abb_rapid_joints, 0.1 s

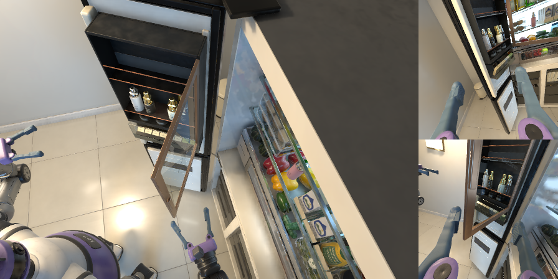R joints 32 46 31 116 -73 83 -11, 421 -358 36, 61 79 -6, 79 -61 -6, 100. L joints 39 41 29 144 -99 90 15, 372 285 39, 84 -54 -9, -54 -84 -6, 100. Torso joints 290. Camera 321 -448 862, 42 19 -89, 49 -87 4
T_ROB_R: MoveAbsJ [32.3,46.1,30.9,115.6,-73.3,82.8,-11.3], vmax, fine, tool0;
T_ROB_R: g_MoveTo 100.0;
T_ROB_L: MoveAbsJ [39.2,41.0,29.3,143.8,-99.3,90.2,15.2], vmax, fine, tool0;
T_ROB_L: g_MoveTo 100.0;
Set_torso [289.8];

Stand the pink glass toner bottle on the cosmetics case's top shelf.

T_ROB_R: MoveAbsJ [32.6,43.8,28.9,111.2,-81.1,78.5,-19.4], vmax, fine, tool0;
T_ROB_L: MoveAbsJ [39.1,40.9,29.3,143.8,-99.3,90.2,15.2], vmax, fine, tool0;
